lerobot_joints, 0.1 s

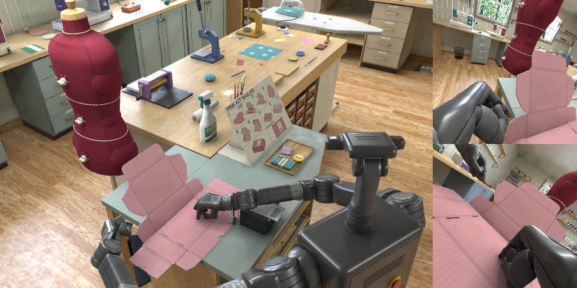R joints 69 4 -81 80 20 -39 51, 557 196 852, 33 32 -89, 64 62 46, 0, tips 21 44 80, 18 50 125, 6 43 74, -10 40 66, -22 39 60. L joints 56 80 -57 80 132 -30 10, 567 462 947, 35 -74 -58, -92 -40 -5, 0, tips 21 -44 80, 18 -45 124, 6 -44 74, -10 -40 67, -22 -38 60. Torso joints 242. Base. Camera -371 625 1920, 71 -39 -58, -50 -87 -2
{"right_j1.pos": 69.4, "right_j2.pos": 4.3, "right_j3.pos": -81.3, "right_j4.pos": 79.9, "right_j5.pos": 19.7, "right_j6.pos": -39.1, "right_j7.pos": 50.5, "right_grip.pos": 0, "right_thumb_x.pos": 21.0, "right_thumb_y.pos": 43.9, "right_thumb_z.pos": 80.3, "right_index_x.pos": 18.0, "right_index_y.pos": 49.6, "right_index_z.pos": 125.2, "right_middle_x.pos": 6.0, "right_middle_y.pos": 43.5, "right_middle_z.pos": 74.1, "right_ring_x.pos": -10.4, "right_ring_y.pos": 40.4, "right_ring_z.pos": 66.2, "right_little_x.pos": -22.5, "right_little_y.pos": 38.5, "right_little_z.pos": 60.1, "left_j1.pos": 55.8, "left_j2.pos": 79.6, "left_j3.pos": -56.8, "left_j4.pos": 79.8, "left_j5.pos": 132.5, "left_j6.pos": -29.9, "left_j7.pos": 9.7, "left_grip.pos": 0, "left_thumb_x.pos": 20.8, "left_thumb_y.pos": -43.8, "left_thumb_z.pos": 80.3, "left_index_x.pos": 17.7, "left_index_y.pos": -45.3, "left_index_z.pos": 123.6, "left_middle_x.pos": 6.0, "left_middle_y.pos": -43.7, "left_middle_z.pos": 74.2, "left_ring_x.pos": -10.2, "left_ring_y.pos": -40.3, "left_ring_z.pos": 66.6, "left_little_x.pos": -22.5, "left_little_y.pos": -38.4, "left_little_z.pos": 60.2, "t1.pos": 241.5, "forward.pos": 0.0, "left.pos": 0.0, "turn_left.pos": 0.0}

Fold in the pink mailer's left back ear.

{"right_j1.pos": 69.0, "right_j2.pos": 4.0, "right_j3.pos": -82.2, "right_j4.pos": 78.9, "right_j5.pos": 20.4, "right_j6.pos": -39.0, "right_j7.pos": 50.1, "right_grip.pos": 0, "right_thumb_x.pos": 21.6, "right_thumb_y.pos": 44.6, "right_thumb_z.pos": 80.6, "right_index_x.pos": 19.8, "right_index_y.pos": 35.6, "right_index_z.pos": 120.1, "right_middle_x.pos": 5.7, "right_middle_y.pos": 43.3, "right_middle_z.pos": 74.8, "right_ring_x.pos": -10.4, "right_ring_y.pos": 40.5, "right_ring_z.pos": 66.2, "right_little_x.pos": -22.5, "right_little_y.pos": 38.5, "right_little_z.pos": 60.0, "left_j1.pos": 50.9, "left_j2.pos": 78.7, "left_j3.pos": -57.6, "left_j4.pos": 78.9, "left_j5.pos": 136.2, "left_j6.pos": -21.8, "left_j7.pos": 5.4, "left_grip.pos": 0, "left_thumb_x.pos": 20.6, "left_thumb_y.pos": -44.6, "left_thumb_z.pos": 80.3, "left_index_x.pos": 17.4, "left_index_y.pos": -47.2, "left_index_z.pos": 124.0, "left_middle_x.pos": 6.0, "left_middle_y.pos": -44.1, "left_middle_z.pos": 74.0, "left_ring_x.pos": -10.3, "left_ring_y.pos": -40.3, "left_ring_z.pos": 66.5, "left_little_x.pos": -22.4, "left_little_y.pos": -38.4, "left_little_z.pos": 60.1, "t1.pos": 240.8, "forward.pos": 0.0, "left.pos": 0.1, "turn_left.pos": 0.0}
